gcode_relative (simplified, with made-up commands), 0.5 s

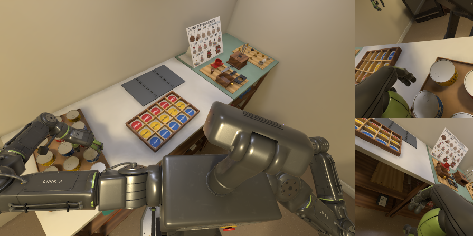R 275 -398 145, 7 5 -100, 92 38 9, 28, tips 15 25 124, 24 68 125, 6 69 125, -10 40 66, -22 39 59. L 280 469 82, -1 0 -100, 1 100 0, 82, tips 15 1 125, 24 -95 125, 6 -95 125, -10 -40 66, -22 -39 59. Base. Camera -90 165 851, 59 -14 -80, -7 -99 12

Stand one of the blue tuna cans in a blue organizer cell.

T1 G91 G1 X-0.2 Y-0.3 Z-0.1 A0.0 B0.0 C0.0 S28.4
T2 G91 G1 X1.6 Y1.3 Z-12.4 A0.0 B0.0 C0.0 S75.0
T2 M100 (thumb) 0.0 -4.9 0.0
T2 M100 (index) 0.0 4.8 0.0
T2 M100 (middle) 0.0 4.8 0.0
